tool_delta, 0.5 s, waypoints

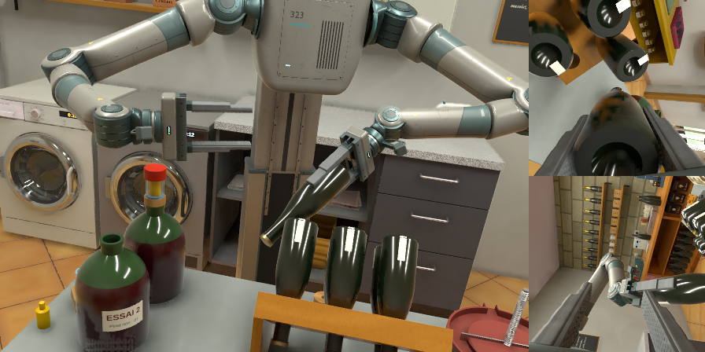R -14 268 933, 99 -4 15, 4 100 1, 65. L 160 420 985, -66 53 -53, -37 -84 -39, 69. Base. Camera 744, 3 37 93, 100 -9 0

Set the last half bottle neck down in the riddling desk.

R499500500 L505466561538558478490 B500500500
